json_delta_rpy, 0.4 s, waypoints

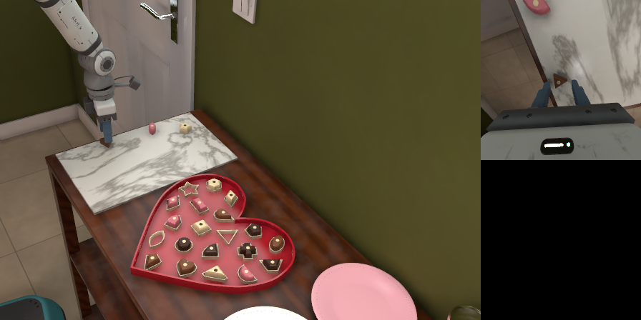R 469 191 832, 1 0 -100, -2 -100 0, 42. Base. Camera 270 -938 1657, 38 68 -63, 90 -43 8

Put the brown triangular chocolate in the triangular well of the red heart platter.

{"arm": {"position": {"x": 0.7, "y": -0.3, "z": -21.3}, "rotation": {"roll": 0.2, "pitch": 0.0, "yaw": 0.0}}, "base": {"forward": -0.1, "left": 0.0, "turn_left": 0.0}}
